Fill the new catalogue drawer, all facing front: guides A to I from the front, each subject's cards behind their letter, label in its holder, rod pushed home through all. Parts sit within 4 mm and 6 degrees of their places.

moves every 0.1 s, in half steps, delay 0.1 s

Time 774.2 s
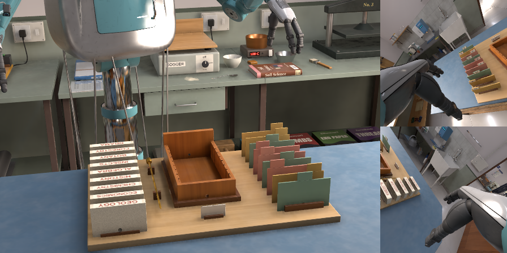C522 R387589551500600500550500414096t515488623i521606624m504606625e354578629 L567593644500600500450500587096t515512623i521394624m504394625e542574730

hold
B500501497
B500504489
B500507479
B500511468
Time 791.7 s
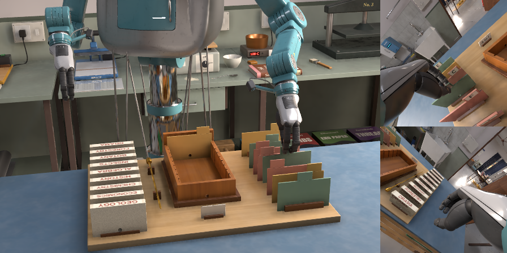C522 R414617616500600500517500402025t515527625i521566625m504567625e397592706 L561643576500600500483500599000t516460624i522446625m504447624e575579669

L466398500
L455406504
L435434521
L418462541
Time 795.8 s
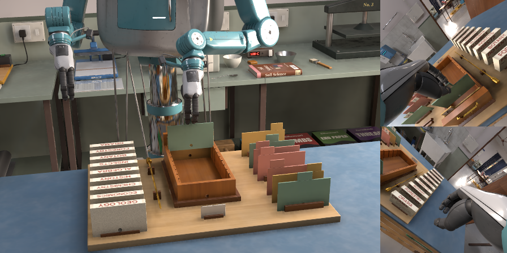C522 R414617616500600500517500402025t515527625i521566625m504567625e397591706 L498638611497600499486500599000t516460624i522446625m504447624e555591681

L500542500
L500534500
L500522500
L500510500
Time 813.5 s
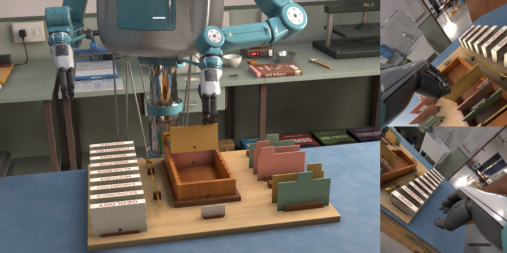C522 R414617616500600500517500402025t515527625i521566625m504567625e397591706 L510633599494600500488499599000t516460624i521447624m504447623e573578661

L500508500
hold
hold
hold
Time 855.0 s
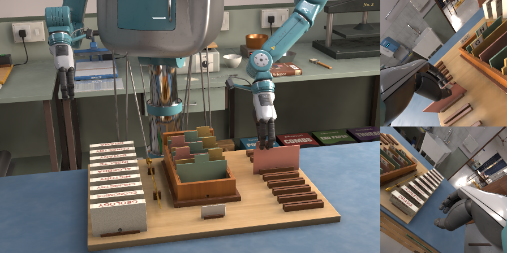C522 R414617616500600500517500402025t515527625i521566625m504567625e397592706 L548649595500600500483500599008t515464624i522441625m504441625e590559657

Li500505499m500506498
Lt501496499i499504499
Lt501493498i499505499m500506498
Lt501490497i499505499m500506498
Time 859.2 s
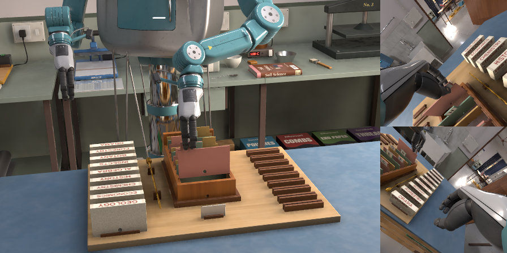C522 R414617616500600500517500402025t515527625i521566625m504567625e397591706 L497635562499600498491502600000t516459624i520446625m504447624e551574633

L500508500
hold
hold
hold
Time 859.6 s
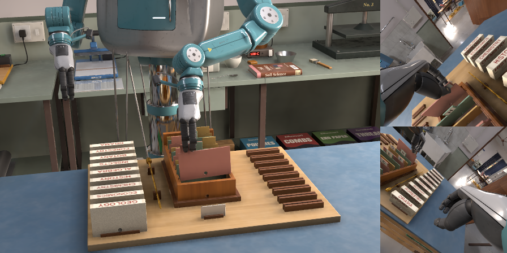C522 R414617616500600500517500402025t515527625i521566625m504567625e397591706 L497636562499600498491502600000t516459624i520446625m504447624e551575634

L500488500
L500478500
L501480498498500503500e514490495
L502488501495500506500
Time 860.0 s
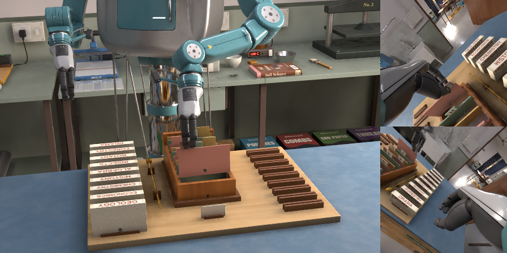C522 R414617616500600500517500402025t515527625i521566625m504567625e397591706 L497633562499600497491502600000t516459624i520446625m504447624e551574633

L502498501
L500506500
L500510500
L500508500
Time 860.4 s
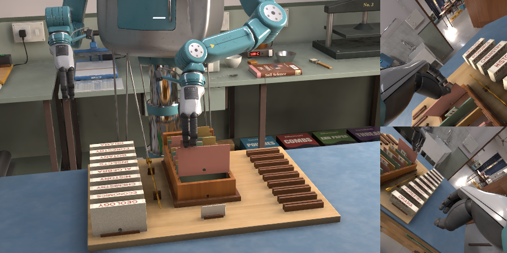C522 R414617616500600500517500402025t515527625i521566625m504567625e397591706 L497633562496600496491504599000t516459624i520446625m504447624e553573634

hold
hold
hold
L498500499503502500500
L498502499505502496500
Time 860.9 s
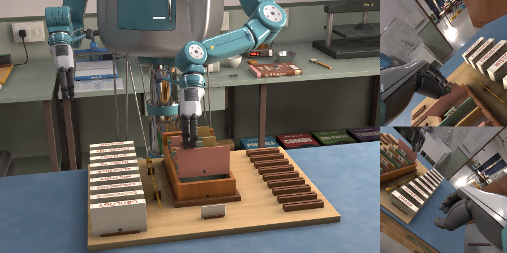C522 R414617616500600500517500402025t515527625i521566625m504567625e397591706 L497634562496600496491504599000t516459624i520446625m504447624e553574634

hold
hold
L500500500
L500502500
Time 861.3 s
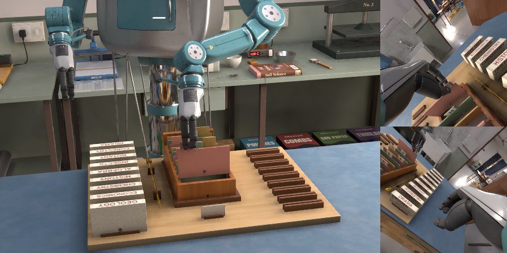C522 R414617616500600500517500402025t515527625i521566625m504567625e397591706 L497635562498600498492502600000t516459624i520446625m504447624e552573633

L500508500
L500510500
L500508500
L500506500
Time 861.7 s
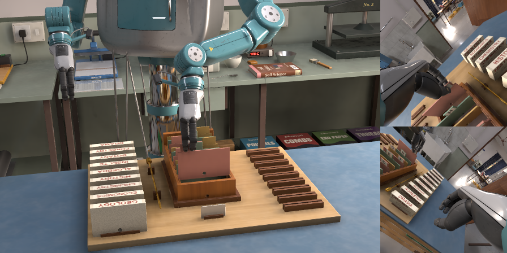C522 R414617616500600500517500402025t515527625i521566625m504567625e397591706 L497636562498600498492502600000t516459624i520446625m504447624e552574633

hold
hold
hold
L499518502
L499536502498500499500
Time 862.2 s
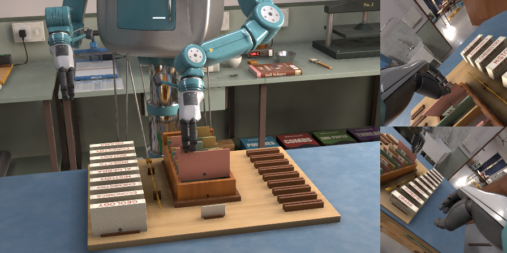C522 R414617616500600500517500402025t515527625i521566625m504567625e397591706 L497637562498600498492502600000t516459624i520446625m504447624e551574633

L500544500
L501542498
L500534500
L500522500
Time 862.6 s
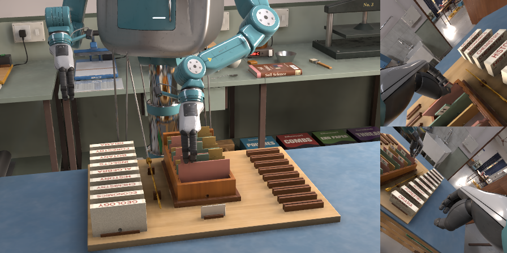C522 R414617616500600500517500402025t515527625i521566625m504567625e397591706 L497645562498600497492502600000t516459624i520446625m504447624e548576635

L500510500
hold
hold
Lt499498500i500504499m500501500
Lt500501500i500501500m500501500
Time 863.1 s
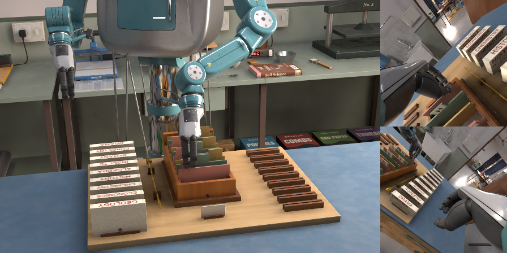C522 R414616616500600500517500402025t515527625i521566625m504567625e397591706 L497648562498600497492503600000t516459624i520446625m504447624e547577635

L500500500i500499500m500499500
L500494500t500500499i500498500m500498500
L500470500t500501500i500497500m500497500
L504442501500502500500t500502500i500497500m500497500
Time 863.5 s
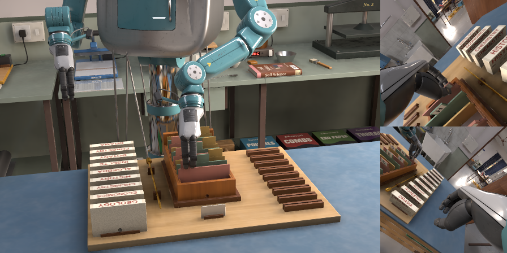C522 R414617616500600500517500402025t515527625i521566625m504567625e397591706 L497647562499600497492503600002t515462624i520445625m504446624e547577635

L522422507500508500500t500509500i500491500m500491500e556470491
L545416513501514498500t500513500i500488500m500488501
L567422520503520500500m500489501
L581432525503526500500
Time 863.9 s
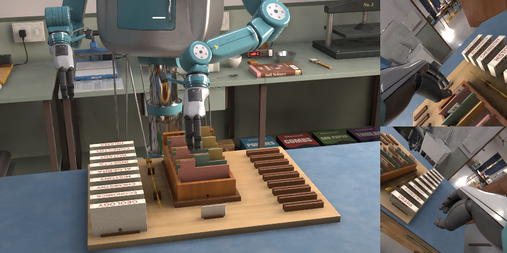C522 R414616616500600500517500402025t515527625i521566625m504567625e397591706 L501632563499600497497503600017t515469624i520436625m504437624e558571634

L589436528503528500500i501498500
L589438528504528498500
L587438527504528498500
L583440526503526500500
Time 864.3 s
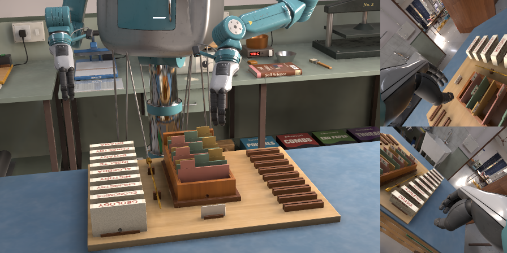C522 R414617616500600500517500402025t515527625i521566625m504567625e397591706 L517620568499600498513502599029t515475624i521431625m504431625e580557639

L571450522503522500500
L553462516501516498500
L528480509500508500500
hold
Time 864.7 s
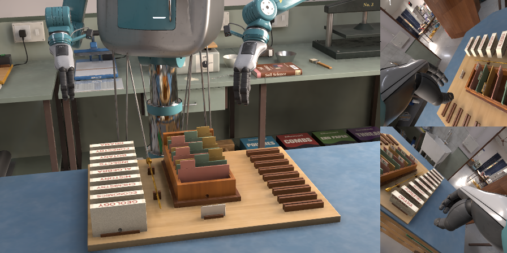C522 R414616616500600500517500402025t515527625i521566625m504567625e397591706 L534608573500600500532500595029t515475624i521431625m504431625e593540644

hold
L501500498
hold
B500499505
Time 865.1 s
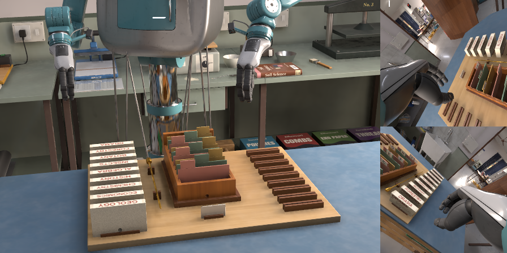C522 R414617616500600500517500402025t515527625i521566625m504567625e397591706 L535607574500600500533500595029t515475624i521431625m504431625e593538645

B500499514
B501498523
B501497532
B501496541
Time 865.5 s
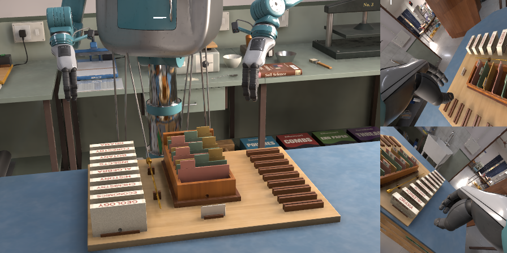C522 R417616613500600500521500402025t515527625i521566625m504567625e396591703 L539607576500600500529500596029t515475624i521431625m504431625e595538650

B501496550
B501495557
B501494563
B502494568
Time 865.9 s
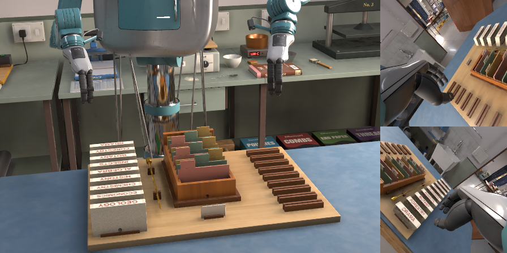C522 R429617606500600500535500406025t515527625i521566625m504567625e396591692 L556607587500600500515500599029t515475624i521431625m504431625e600538668

B502494573
B502493577
B502493579
B502493580
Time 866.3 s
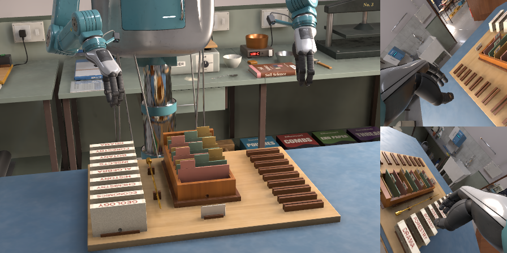C522 R449617598500600500555500416025t515527625i521566625m504567625e398591675 L577607608500600500492500600029t515475624i521431625m504431625e603538697

B502493579
B502493578
B502494576
B502494573
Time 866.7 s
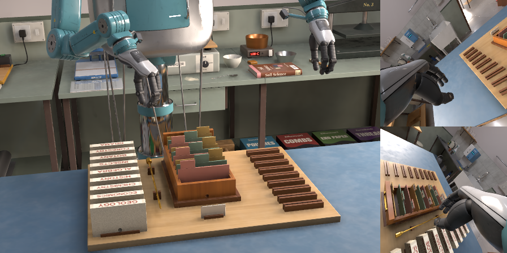C522 R473617596500600500574500432025t515527625i521566625m504567625e405591657 L595607636500600499468501595029t515475624i521431625m504431625e598538728

B501494568
B501494562
B501495555
B501496548
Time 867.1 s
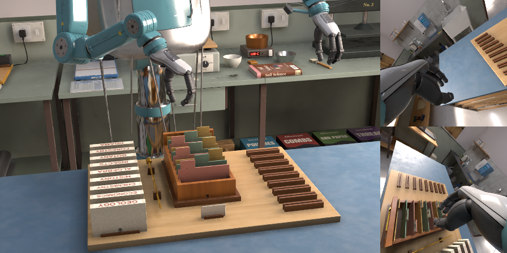C522 R491617597500600500585500447025t515527625i521566625m504567625e414591644 L603607660500600499451501587029t515475624i521431625m504431625e588538754

B501497540
B501497531
B501498522
B500499513
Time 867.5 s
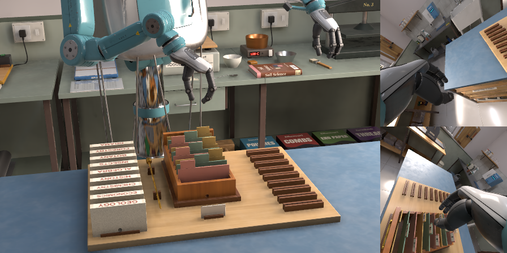C522 R505617601500600500592500460025t515527625i521566625m504567625e420591637 L607607680500600499439501579029t515475624i521431625m504431625e579538768

hold
hold
hold
hold
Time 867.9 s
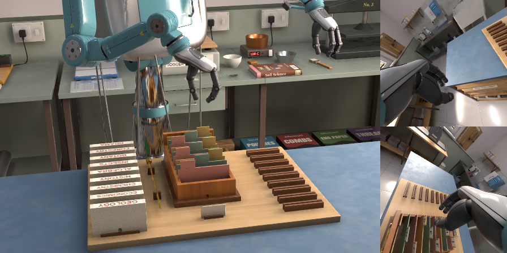C522 R507616602500600500593500463025t515527625i521566625m504567625e422591636 L607607683500600500437500578029t515475624i521431625m504431625e578538770

R483508475500508500500
R464514451500518500500
R449520431500524500500
R440524419500528500500
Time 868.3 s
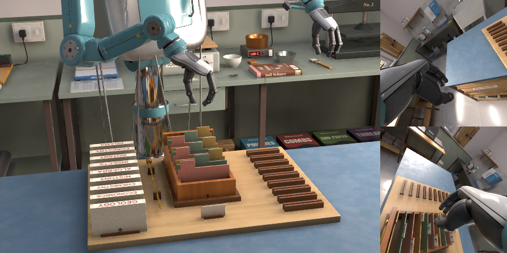C522 R505618599500600500591500459025t515527625i521566625m504567625e419591635 L607607683500600500437500578029t515475624i521431625m504431625e578538770

R437526414500530500500
R437526414500532500500
R438526412499532502500
R436526411499532502500
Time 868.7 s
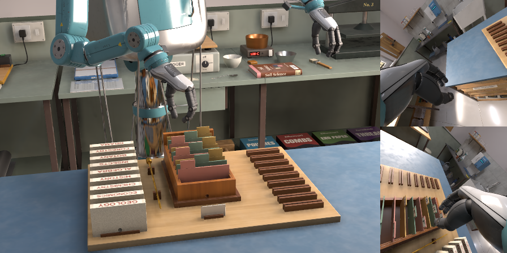C522 R491623579500600501579500439025t515527625i521566625m504567625e413590633 L607607683500600500437500578029t515475624i521431625m504431625e578538770

R436524411498530499500
R437524414498530499500
R437526414499532502500
R437526414499532502500
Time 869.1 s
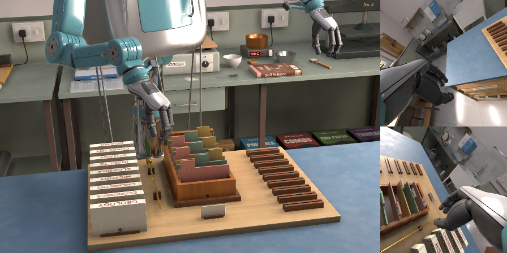C522 R478629561501600500563500422025t515527625i521566625m504567625e411588630 L607607683500600500437500578029t515475624i521431625m504431625e578538770

R436526411499532502500
R435526413497532500500
R437524414498530499500
R438524415500530500500
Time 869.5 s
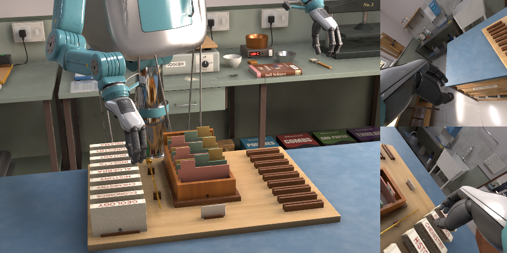C522 R466634544500600501546500411025t515527625i521566625m504567625e413586623 L607607683500600500437500578029t515475624i521431625m504431625e578538770

R440526413499532502500
R442534417499530502500
R460554443497520500500
R481570471497510500500
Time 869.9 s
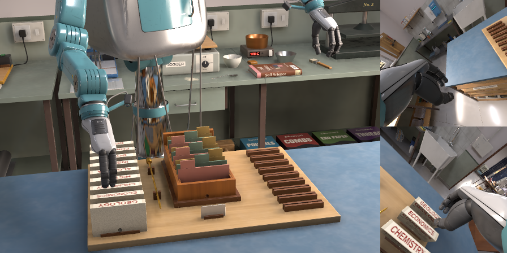C522 R451641524500600501522501402025t515527625i521566625m504567625e418579613 L607607683500600500437500578029t515475624i521431625m504431625e578538770

R494566491
R501548498
R502526501
hold
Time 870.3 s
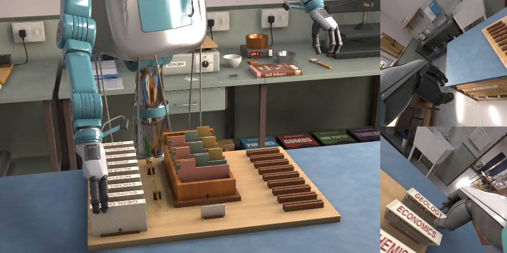C522 R448653520500600500517500402025t515527625i521566625m504567625e425572605 L607607683500600500437500578029t515475624i521431625m504431625e578538770

hold
R500500500
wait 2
Rt500505500i500498500m500497500
Rt500507500i500496500m500495500
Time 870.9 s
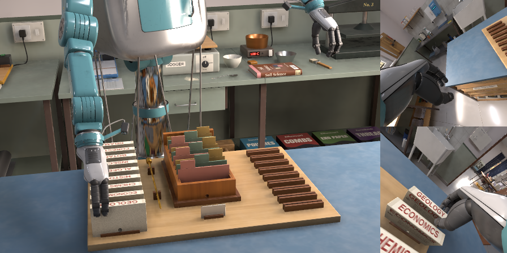C522 R448654520500600500518500402025t515527625i521566625m504567625e426571605 L607607683500600500437500578029t515475624i521431625m504431625e578538770

Rt500507500i500496500m500495500
Rt500506500i500495500m500495500
Rt501508498i500496499m500498499
Rt502522492i499488496m500493497
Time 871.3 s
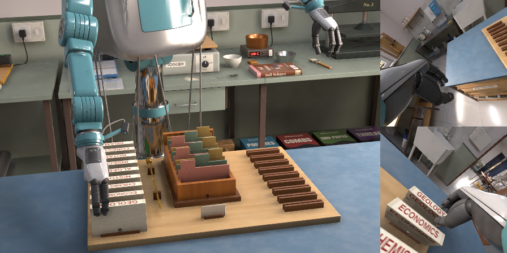C522 R448654520500600500518500402017t515531626i521563626m504563626e426571605 L607607683500600500437500578029t515475624i521431625m504431625e578538770

Rt504535483i499480491m500489494
Rt505537481i499477490m501487494
Rt505537481i499475489m501485494
hold
hold
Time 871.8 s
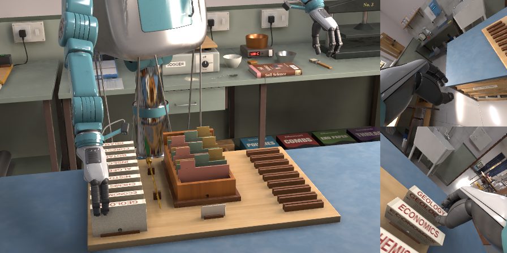C522 R448654520500600500518500402013t515534624i522562625m505563625e426571605 L607607683500600500437500578029t515475624i521431625m504431625e578538770

hold
Rt507536481
hold
hold
Rt506536482
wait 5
R500472500
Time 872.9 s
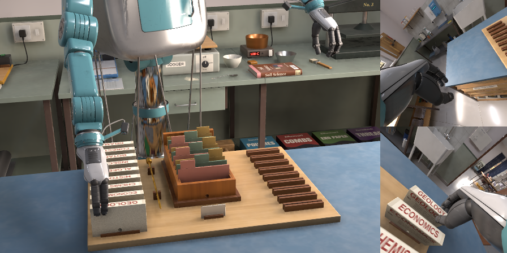C522 R448654520500600500518500402013t515534624i520562625m504563626e426571605 L607607683500600500437500578029t515475624i521431625m504431625e578538770

R501442498
R504416501
R515400503
R532394511
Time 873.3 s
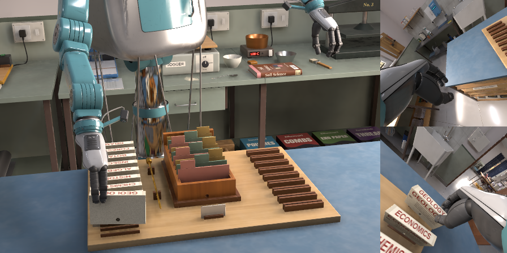C522 R448644520500600499517499402013t517534624i519563625m504561625e420576610 L607607683500600500437500578029t515475624i521431625m504431625e578538770

R546400522501500498500
R561428545502500497500
R570458566504500495500
R574482582504500495500
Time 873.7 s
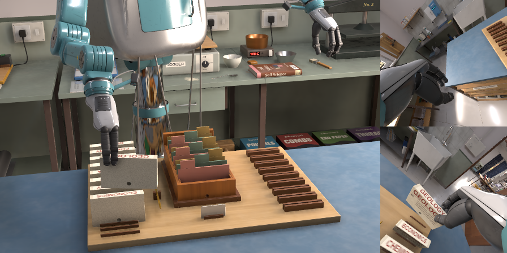C522 R457624525501600499517499402013t518534624i519563625m504560625e419580614 L607607682500600500437500578029t515475624i521431625m504431625e578538770

R572490588502500494500
R571496589503500492500
R572496588505500494500e518524546
R572496588505498494500e510516534
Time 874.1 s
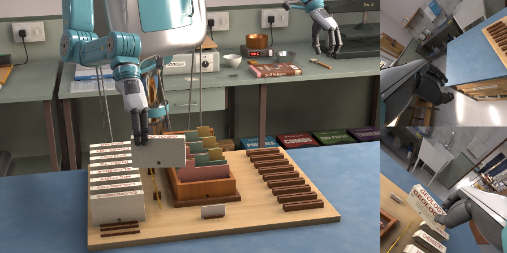C522 R471621541504600501517500401013t519534624i519563625m504560625e423586624 L607607683500600500437500578029t515475624i521431625m504431625e578538770

R570496586502498494500e498510523
R569498588502500494500e497506518
R566502586505500494500e502506514
R551514565e501504508
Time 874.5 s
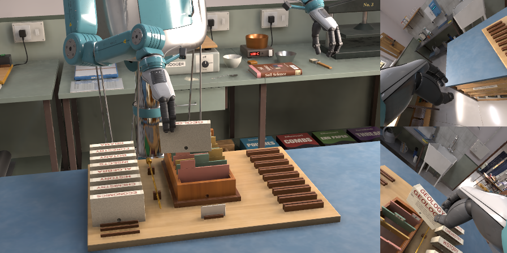C522 R488621562509600503517501402013t519534624i519563625m504560625e424589630 L607607683500600500437500578029t515475624i521431625m504431625e578538770

R532526538502500497500e494500501
R514522515e492498497
R502512504
hold
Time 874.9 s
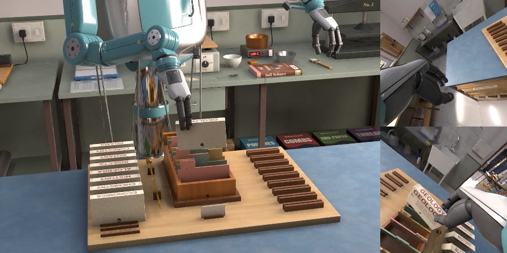C522 R496624572511599504517502402013t519534624i519563625m504560625e423589631 L607607683500600500437500578029t515475624i521431625m504431625e578538770

hold
hold
R500498500497488498500
R499498502492478497500
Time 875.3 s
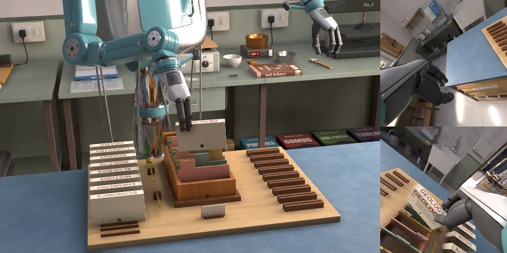C522 R496625572512599504518502402013t519534624i519563625m504560625e423589631 L607607683500600500437500578029t515475624i521431625m504431625e578538770

R496498502490474497500
R496500502491476498500
R497500500496484499500
R500500500498494499500
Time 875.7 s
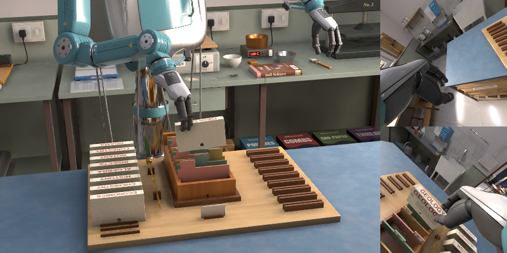C522 R495625572512599500535496407013t519534624i519563625m504560625e417589630 L607607683500600500437500578029t515475624i521431625m504431625e578538770

R502508501
R499520502
R499526502
R500528500
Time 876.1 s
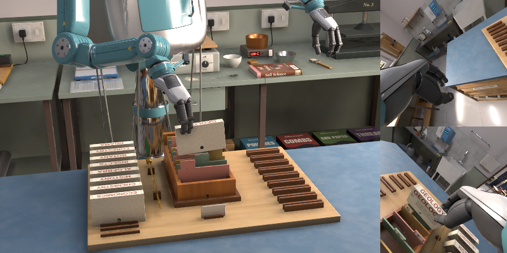C522 R495628572513599500536495407013t519534624i519563625m504560625e416589631 L607607683500600500437500578029t515475624i521431625m504431625e578538770

R500530500
R500532500
R500530500
R500526500
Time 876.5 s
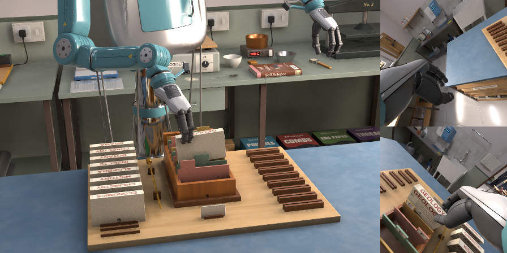C522 R495635572513599500536495407013t519534624i519563625m504560625e416590632 L607607683500600500437500578029t515475624i521431625m504431625e578538770

R500518500
R500510500
hold
hold
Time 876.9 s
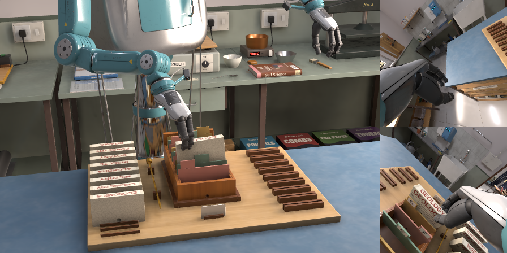C522 R495638572513599500536495407013t519534624i519563625m504560625e417590633 L607607683500600500437500578029t515475624i521431625m504431625e578538770

hold
R500504500
R498512499
R496514499
R493512500
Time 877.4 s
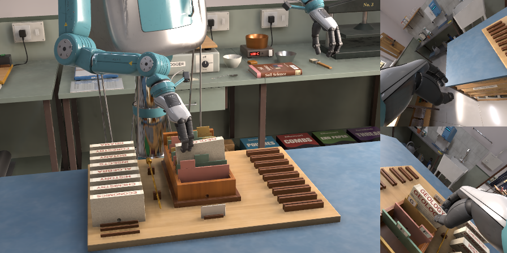C522 R495640572513599500536495407013t519534624i519563625m504560625e417590633 L607607683500600500437500578029t515475624i521431625m504431625e578538770

R496514499
R498518499
R504518501500498503500
R509516502500498507500
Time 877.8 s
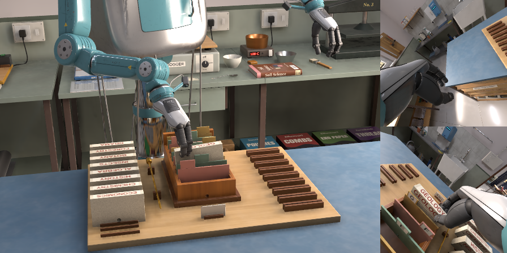C522 R494643572513599500536495407013t519534624i519563625m504560625e417590633 L607607683500600500437500578029t515475624i521431625m504431625e578538770

R509516502498500509500
R506516502497500508500
R503512502
R502506501
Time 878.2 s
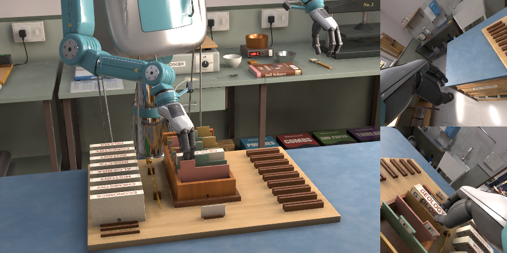C522 R495647572507600499537496407013t519534624i519563625m504560625e420590633 L607607683500600500437500578029t515475624i521431625m504431625e578538770

hold
hold
hold
Rt501520493i500487496m500494498
Rt499500500i500499500m500499500
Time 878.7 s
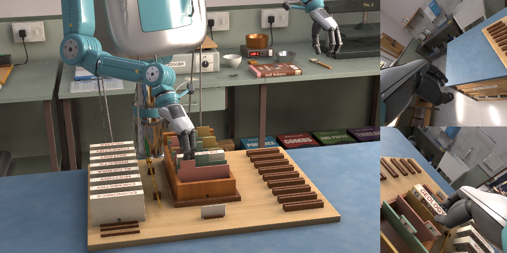C522 R496648572507600499537496407013t519534624i519563625m504560625e421590634 L607607683500600500437500578029t515475624i521431625m504431625e578538770

R500494503t500499500i500501500m500501500
R499484502t500499500i500501500m500502500
R497462498t500499499i500502499m500502499
R491444488500502500500t500498500i500502500m500503500
